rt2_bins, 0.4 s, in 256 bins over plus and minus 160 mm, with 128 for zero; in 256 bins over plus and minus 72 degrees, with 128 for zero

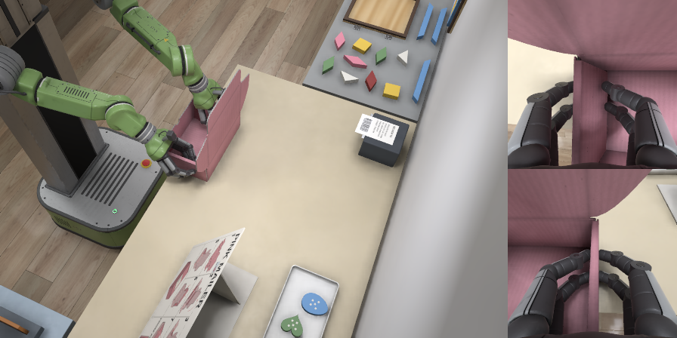R 547 -120 33, 76 3 -65, 3 -100 0, 5, tips 19 -6 144, 18 14 144, -18 13 144, -18 -8 142. L 554 85 36, 41 13 -90, -1 -99 -14, 28, tips 18 20 145, 18 -23 146, -18 -22 145, -18 27 145. Base. Camera 971 -721 1179, -19 50 -85, 92 39 2

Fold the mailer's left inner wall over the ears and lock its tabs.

0 128 128 128 128 128 128 255 128 128 128 128 128 128 128 128 128 128 128 128 128 128 128 132 127 128 186 128 133 130 128 121 130 128 120 130 128 129 130 128 128 128
